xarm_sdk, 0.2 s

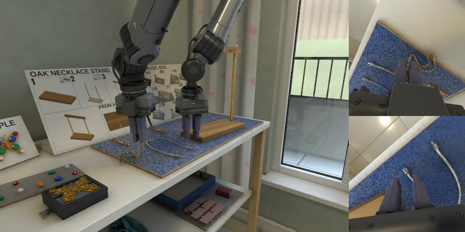R -22 -67 860, 1 0 -100, 84 54 1, 24. L 108 70 890, -4 -11 -99, 100 -9 -3, 9. Base. Camera -101 678 1108, 17 -96 -24, -98 -18 0
right.set_servo_cartesian([-21.7, -66.6, 860.3, 179.6, 0.1, 122.5])
right.set_gripper_position(216)
left.set_servo_cartesian([107.8, 69.6, 890.4, -178.4, 6.4, 85.1])
left.set_gripper_position(79)
base.move(0.0, 0.0, 0.0)

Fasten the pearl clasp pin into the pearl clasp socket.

right.set_servo_cartesian([-22.4, -67.7, 860.3, 180.1, -0.1, 122.5])
left.set_servo_cartesian([79.2, 90.1, 856.5, -179.8, 2.3, 81.5])
left.set_gripper_position(0)
base.move(-0.2, -0.1, 0.0)
